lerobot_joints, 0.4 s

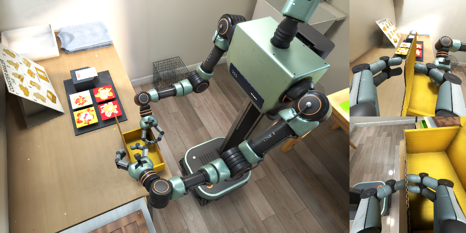R joints 14 1 80 54 -91 5, 504 -62 44, 4 79 -61, 100 -5 0, 0, tips 0 -9 128, 12 6 129, -12 6 129. L joints 39 1 65 73 -84 14, 653 21 257, 18 -95 -26, -98 -17 -5, 22, tips 0 21 129, 12 -18 131, -12 -18 131. Torso joints 747. Base. Camera 700 420 1028, -30 -49 -82, -90 43 7
{"right_j1.pos": 14.2, "right_j2.pos": 1.3, "right_j3.pos": 80.2, "right_j4.pos": 53.5, "right_j5.pos": -90.7, "right_j6.pos": 4.8, "right_grip.pos": 0, "right_thumb_x.pos": 0.0, "right_thumb_y.pos": -9.1, "right_thumb_z.pos": 127.9, "right_index_x.pos": 11.5, "right_index_y.pos": 6.0, "right_index_z.pos": 129.2, "right_middle_x.pos": -11.5, "right_middle_y.pos": 5.9, "right_middle_z.pos": 129.5, "left_j1.pos": 39.4, "left_j2.pos": 0.6, "left_j3.pos": 65.1, "left_j4.pos": 73.4, "left_j5.pos": -83.8, "left_j6.pos": 13.7, "left_grip.pos": 17, "left_thumb_x.pos": 0.0, "left_thumb_y.pos": 20.6, "left_thumb_z.pos": 129.4, "left_index_x.pos": 11.5, "left_index_y.pos": -18.4, "left_index_z.pos": 130.6, "left_middle_x.pos": -11.5, "left_middle_y.pos": -18.0, "left_middle_z.pos": 130.7, "t1.pos": 746.5, "forward.pos": 0.0, "left.pos": 0.0, "turn_left.pos": 0.0}

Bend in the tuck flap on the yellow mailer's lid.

{"right_j1.pos": 14.2, "right_j2.pos": 1.3, "right_j3.pos": 78.8, "right_j4.pos": 53.2, "right_j5.pos": -90.1, "right_j6.pos": 4.1, "right_grip.pos": 0, "right_thumb_x.pos": 0.0, "right_thumb_y.pos": 3.1, "right_thumb_z.pos": 119.6, "right_index_x.pos": 11.5, "right_index_y.pos": -4.7, "right_index_z.pos": 124.3, "right_middle_x.pos": -11.5, "right_middle_y.pos": -4.8, "right_middle_z.pos": 123.4, "left_j1.pos": 39.7, "left_j2.pos": 0.6, "left_j3.pos": 64.7, "left_j4.pos": 73.3, "left_j5.pos": -83.7, "left_j6.pos": 13.6, "left_grip.pos": 12, "left_thumb_x.pos": 0.0, "left_thumb_y.pos": 17.7, "left_thumb_z.pos": 128.2, "left_index_x.pos": 11.5, "left_index_y.pos": -14.4, "left_index_z.pos": 129.3, "left_middle_x.pos": -11.5, "left_middle_y.pos": -14.4, "left_middle_z.pos": 129.5, "t1.pos": 745.9, "forward.pos": -0.1, "left.pos": 0.0, "turn_left.pos": 0.0}
